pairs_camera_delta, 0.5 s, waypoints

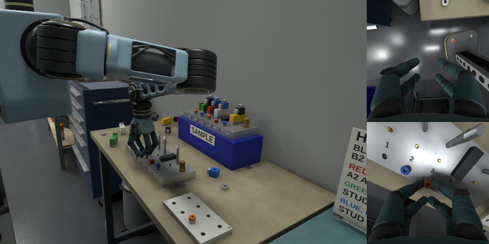R -143 109 899, -2 95 30, 88 16 -44, 11, tips 19 -13 131, 19 14 131, -19 7 128, -19 -8 128. L -556 -104 1143, -3 95 30, 46 28 -84, 32, tips 19 24 131, 19 -24 131, -19 -24 131, -19 24 131. Base. Camera 1288, 2 -95 -30

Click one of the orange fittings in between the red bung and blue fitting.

R: position x=+0 y=+4 z=+1 grip=-11 thumb thumb_x=+0 thumb_y=+6 thumb_z=-3 index index_x=+0 index_y=-10 index_z=-4 middle middle_x=+0 middle_y=-1 middle_z=-1 ring ring_x=+0 ring_y=+1 ring_z=+0 | L: position x=+0 y=+0 z=+0 grip=+1 thumb thumb_x=+0 thumb_y=+0 thumb_z=+0 index index_x=+0 index_y=+0 index_z=+0 middle middle_x=+0 middle_y=+0 middle_z=+0 ring ring_x=+0 ring_y=+0 ring_z=+0 | base forward=+0 left=+0 turn_left=+0.0
